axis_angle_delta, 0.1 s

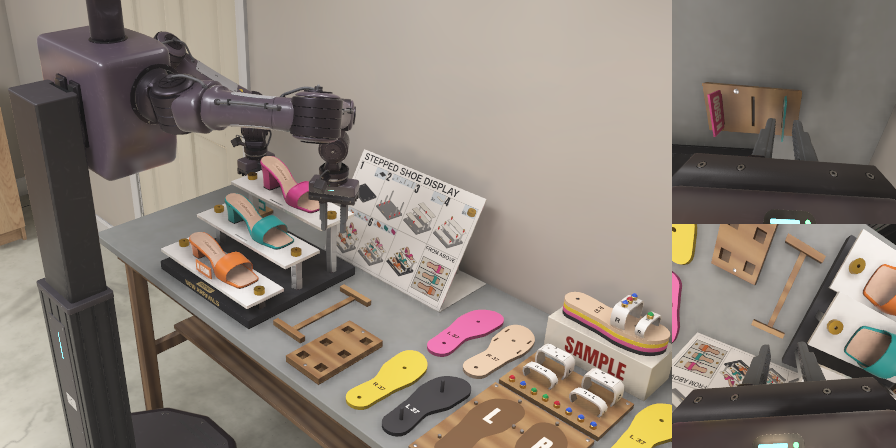R 406 -328 219, 0 0 -100, -51 86 0, 36. L 576 190 64, 1 0 -100, 100 0 1, 22. Base. Camera -712 -1515 1106, 61 64 -48, 73 -69 1

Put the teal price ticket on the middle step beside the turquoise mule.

right position: 0.0 0.0 0.0; rotation: 0.12 0.99 0.07 0.1
left position: 0.0 -0.1 -1.7; rotation: 0.27 0.94 -0.22 0.1
base: 0.0 0.0 0.0
